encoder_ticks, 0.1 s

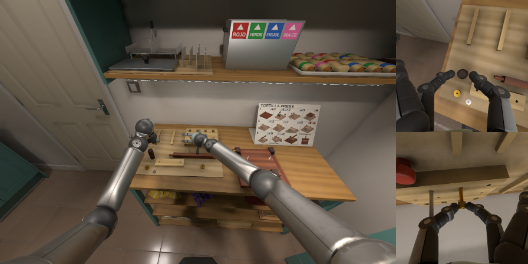R joints 51 4 -59 53 -7 -46 -24, 812 3 84, 76 8 -64, -5 100 7, 12, tips 0 -15 145, 23 102 129, 0 15 147, -23 102 129. L joints 29 15 -15 93 4 -93 103, 695 291 161, 46 25 -85, 15 -97 -20, 27, tips 0 23 145, 23 -102 129, 0 -22 147, -23 -101 131. Torso joints 852. Base. Head 0 41. Camera 141 1 727, 75 0 -66, 0 -100 0
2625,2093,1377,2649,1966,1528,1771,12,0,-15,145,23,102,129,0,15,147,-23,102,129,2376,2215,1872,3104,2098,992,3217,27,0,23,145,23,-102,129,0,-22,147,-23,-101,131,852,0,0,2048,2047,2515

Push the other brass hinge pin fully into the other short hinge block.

2625,2092,1377,2649,1966,1528,1771,0,0,9,132,23,96,134,0,-22,123,-23,97,134,2376,2215,1872,3104,2098,992,3217,27,0,24,145,23,-102,130,0,-22,147,-23,-104,128,852,0,0,2048,2047,2515
